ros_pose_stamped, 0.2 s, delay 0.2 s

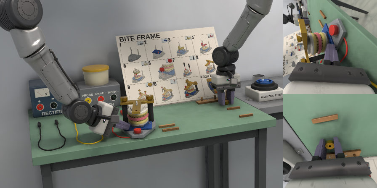R 84 -378 866, 0 0 -100, 3 100 0, 24. L -49 56 882, 18 -86 -48, -11 47 -88, 0. Base. Camera -1326 369 1337, 93 -27 -26, -30 -95 -6
right_pose: {position: {x: 0.0842, y: -0.3780, z: 0.8660}, orientation: {x: 0.015, y: 1.000, z: 0.001, w: 0.000}}
right_gripper: {position: 0.0241}
left_pose: {position: {x: -0.0488, y: 0.0557, z: 0.8820}, orientation: {x: -0.093, y: 0.854, z: -0.509, w: 0.052}}
left_gripper: {position: 0.0000}
base: {forward: 0.0000, left: 0.0000, turn_left: 0.000}

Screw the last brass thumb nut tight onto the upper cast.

right_pose: {position: {x: 0.0734, y: -0.3429, z: 0.8872}, orientation: {x: -0.118, y: 0.993, z: 0.001, w: 0.000}}
right_gripper: {position: 0.0151}
left_pose: {position: {x: -0.0491, y: 0.0560, z: 0.8784}, orientation: {x: -0.094, y: 0.857, z: -0.504, w: 0.051}}
base: {forward: 0.0000, left: 0.0001, turn_left: 0.000}
